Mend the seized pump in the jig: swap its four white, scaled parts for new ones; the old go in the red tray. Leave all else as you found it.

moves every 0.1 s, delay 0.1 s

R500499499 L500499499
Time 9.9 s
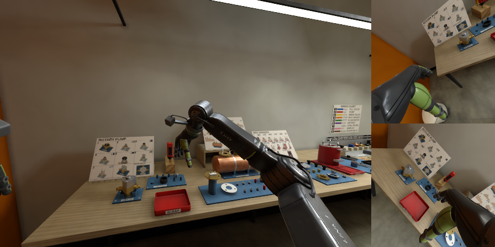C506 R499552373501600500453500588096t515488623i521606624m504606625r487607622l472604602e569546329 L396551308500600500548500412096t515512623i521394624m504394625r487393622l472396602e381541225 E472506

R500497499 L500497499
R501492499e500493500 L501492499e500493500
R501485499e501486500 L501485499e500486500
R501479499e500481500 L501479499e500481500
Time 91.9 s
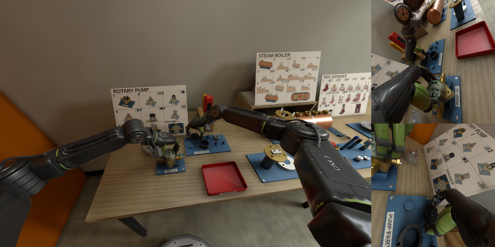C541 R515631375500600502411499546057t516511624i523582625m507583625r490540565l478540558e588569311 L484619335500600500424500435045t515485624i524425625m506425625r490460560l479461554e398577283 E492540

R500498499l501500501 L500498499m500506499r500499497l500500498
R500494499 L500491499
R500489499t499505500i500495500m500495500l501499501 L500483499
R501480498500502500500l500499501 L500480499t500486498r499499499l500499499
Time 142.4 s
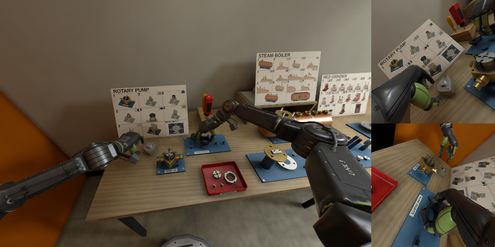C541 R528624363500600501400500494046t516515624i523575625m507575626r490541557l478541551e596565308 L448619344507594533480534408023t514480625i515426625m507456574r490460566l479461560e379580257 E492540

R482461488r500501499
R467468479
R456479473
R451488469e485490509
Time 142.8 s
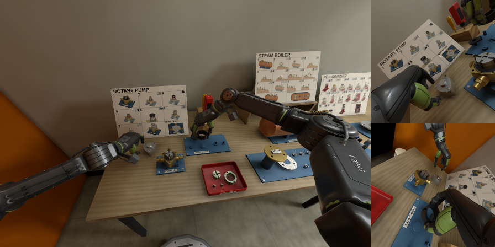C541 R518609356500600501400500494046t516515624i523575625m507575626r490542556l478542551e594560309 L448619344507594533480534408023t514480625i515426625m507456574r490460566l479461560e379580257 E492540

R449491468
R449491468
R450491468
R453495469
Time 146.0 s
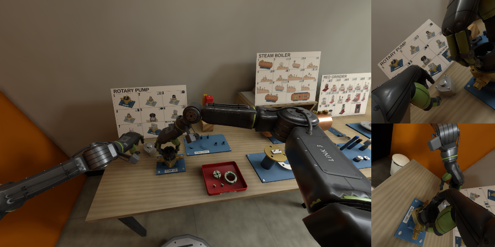C541 R483614335500600501400500493046t516515624i523575626m507575626r490542556l478542551e578559316 L448619345507594533480534408023t514480625i515426625m507456574r490460566l479461560e379580257 E492540

hold
R501503499
R501506499
R501507499
R501507499
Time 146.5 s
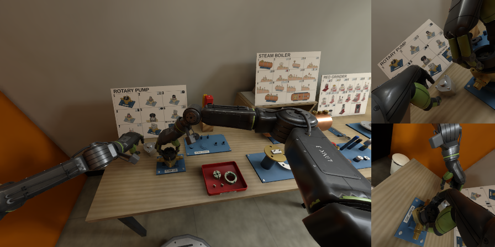C541 R483616335499600501400500493046t516515624i523575626m507575626r490542556l478542551e578561316 L448619345507594533480534408023t514480625i515426625m507456574r490460566l479461560e379580257 E492540

R501506499
R500504499t501511499i500496499m499493498r500501500
Rt500504500i500498500m500498500
R501500499t500499500i500501500m500501500r500499500
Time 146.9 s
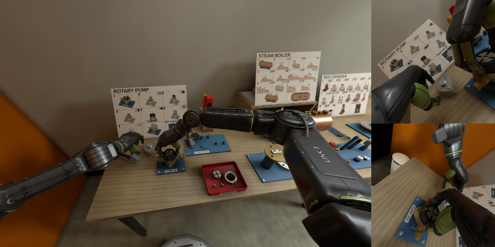C541 R483619335500600501400500493046t516514625i524575625m506575626r490543556l478542551e578562316 L448619344507594533480534408023t514480625i515426625m507456574r490460566l479461560e379580257 E492540

Rt500497500i500503500m500503500r500499500
Rt500495500i500505500m500505500
Ri500506500m500507500r500499504l500499503
Rt499500500m500504500
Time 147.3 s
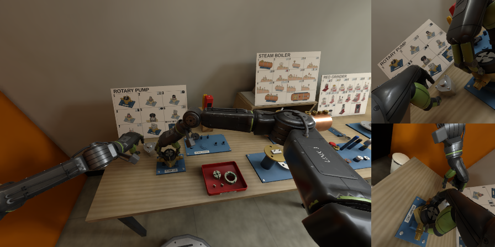C541 R483619335500600501400500493056t516509625i524580626m506581626r490541557l478541551e578562316 L448619345507594533480534408023t514480625i515426625m507456574r490460566l479461560e379580257 E492540

Rr500499507l501498506
R501496499l500499503
R501486499r500500504
R501476499r500500502l500500502
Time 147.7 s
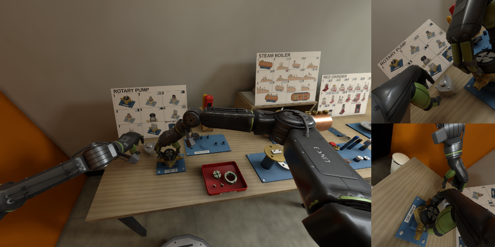C541 R483617335499600501400500493057t515511625i524582626m506583626r490540564l478540556e578561316 L448619344507594533480534408023t514480625i515426625m507456574r490460566l479461560e379580257 E492540

R501471499r500500502e502486500
R500472499e500486501
R500483499l501500502e500492500
Re500498500
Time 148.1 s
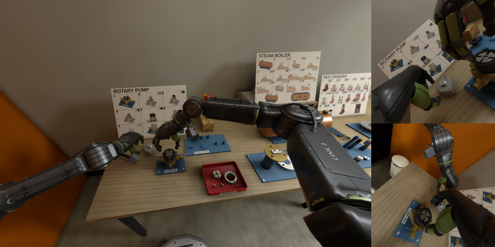C541 R483606335499600501400499493057t515511625i524582626m506583626r490540566l478539558e578556316 L448619345507594533480534408023t514480625i515426625m507456574r490460566l479461560e379580257 E492540

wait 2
R501499499
hold
Ri500501500m500499499
Rt500495501i498507501m499489496
Rt500486500i495515500m498470479
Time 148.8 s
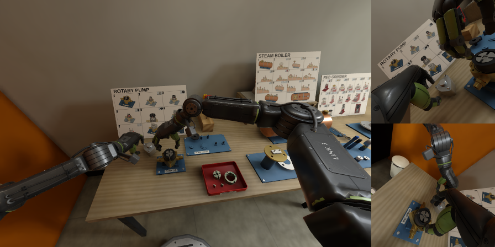C541 R483606335500600501400500493058t515508625i522587626m506575622r490540566l479540559e578556316 L448619345507594533480534408023t514480625i515426625m507456574r490460566l479461560e379580257 E492540

Rt500481499i494519499m499465462
Rt501483497i494515497m501476460
Rt500490498
Rm501497490
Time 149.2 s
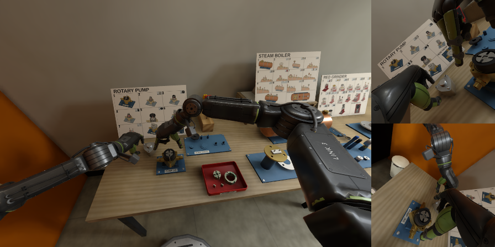C541 R483606335499600501400500493069t515489623i516602625m506544580r490540566l479540559e578556316 L448619345507594533480534408023t514480625i515426625m507456574r490460566l479461560e379580257 E492540

Rm501500494
hold
hold
R507500502500504501500t500511501i499489500
